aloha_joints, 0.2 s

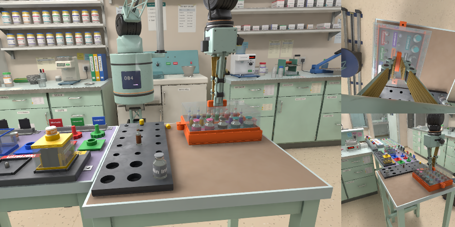R joints -25 55 88 0 38 -64, 827 371 128, 0 0 -100, 100 -1 0, 15. Torso joints 264. Base. Camera 1572 137 306, -96 8 -29, 9 100 -3
[-0.436, 0.953, 1.531, -0.002, 0.657, -1.123, 0.09, 0.264, 0.000, 0.000, 0.000]

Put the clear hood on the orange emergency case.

[-0.440, 0.962, 1.519, -0.015, 0.663, -1.110, 0.05, 0.264, 0.000, 0.000, 0.000]
